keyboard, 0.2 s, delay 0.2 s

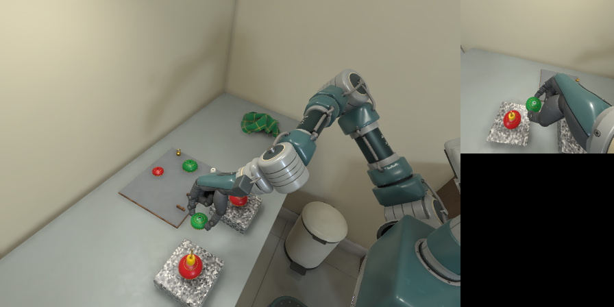R -4 464 299, -27 91 -31, -77 -1 64, 21, tips 15 19 125, 15 66 126, 7 44 66, -10 42 58, -22 41 53. Camera 1429, 9 67 74, 99 -14 0

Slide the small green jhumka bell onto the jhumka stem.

> d1 f5 s6 x15 thumb 0 -2 0 index 0 1 1 middle 0 0 1 ring 0 -1 1 little 0 -1 1
